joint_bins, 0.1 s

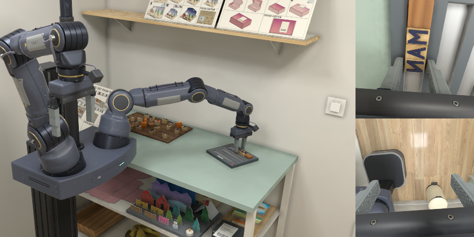R joints 12 6 3 65 -21 105 -15, 387 -402 501, 0 0 -100, 0 -100 0, 110. L joints 40 69 -41 34 28 67 -85, 455 678 31, 0 0 -100, -44 -90 0, 36. Torso joints 580. Base. Camera 1079 -1089 892, -46 81 -36, 86 51 5

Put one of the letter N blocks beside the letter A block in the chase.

128 128 128 128 128 128 128 255 128 128 128 129 128 128 128 92 128 128 128 128
